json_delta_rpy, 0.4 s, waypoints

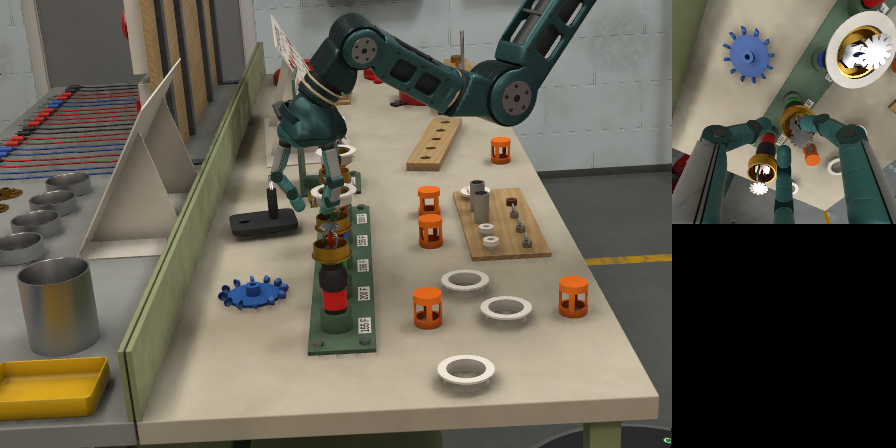R 542 245 167, 0 -1 -100, -99 -14 0, 37, tips 0 -26 153, 27 15 154, -21 12 151. Base. Camera 344 1665 668, 11 -93 -35, -99 -10 -7

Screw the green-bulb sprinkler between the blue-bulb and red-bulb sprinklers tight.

{"arm": {"position": {"x": -36.6, "y": -2.9, "z": 0.7}, "rotation": {"roll": 0.3, "pitch": -0.1, "yaw": -0.2}, "grip": 0.23, "thumb": {"thumb_x": 0.0, "thumb_y": -0.3, "thumb_z": 0.1}, "index": {"index_x": -6.1, "index_y": -3.9, "index_z": -2.5}, "middle": {"middle_x": -2.0, "middle_y": 1.0, "middle_z": 1.0}}, "base": {"forward": -0.3, "left": 0.0, "turn_left": 0.1}}
